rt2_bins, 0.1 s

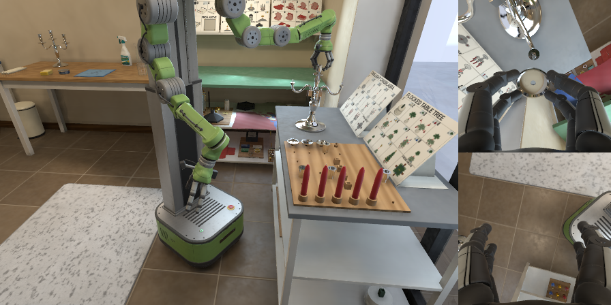R 341 -328 712, -20 -34 -92, -75 66 -8, 126, tips 18 -74 147, 18 74 147, -18 74 147, -18 -74 147. L 334 706 1024, 0 0 -100, -100 3 0, 40, tips 18 25 147, 18 -31 146, -18 -29 146, -18 25 146. Base. Camera 993 -865 1379, -57 66 -49, 76 65 -1

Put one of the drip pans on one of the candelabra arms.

0 128 128 128 128 128 128 0 128 128 128 128 128 128 128 128 128 128 128 128 128 126 128 128 128 128 204 128 128 128 128 128 128 128 128 128 128 128 128 128 128 128
